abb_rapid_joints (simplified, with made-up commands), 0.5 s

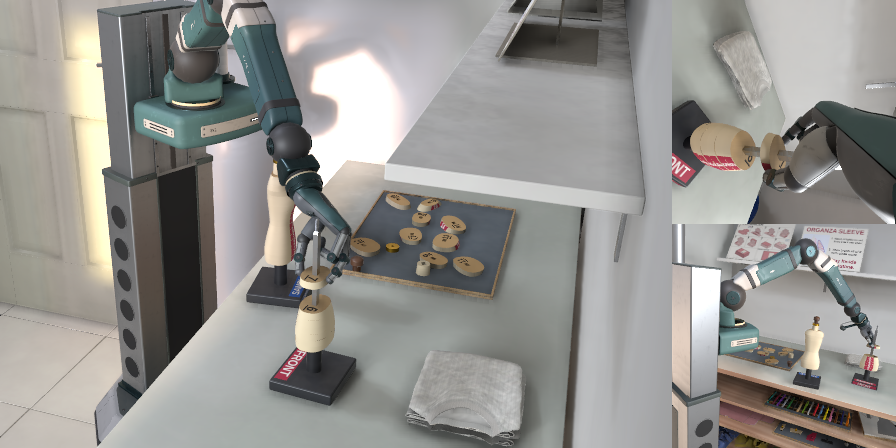R joints 22 50 84 -4 -50, 727 -289 214, 17 -57 -80, 96 27 2, 26, tips 14 17 124, 15 74 125, 6 44 66. Torso joints 730. Base. Camera 1541 -1178 861, -60 68 -42, 74 67 3
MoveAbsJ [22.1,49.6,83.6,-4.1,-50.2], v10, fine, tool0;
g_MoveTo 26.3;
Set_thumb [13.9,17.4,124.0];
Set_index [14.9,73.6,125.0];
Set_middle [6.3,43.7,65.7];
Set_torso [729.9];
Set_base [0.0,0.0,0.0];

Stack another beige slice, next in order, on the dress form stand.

MoveAbsJ [22.1,54.5,82.4,-7.7,-50.2], v100, fine, tool0;
g_MoveTo 11.0;
Set_thumb [14.0,22.6,123.3];
Set_index [15.5,68.3,124.3];
Set_middle [6.2,43.6,66.0];
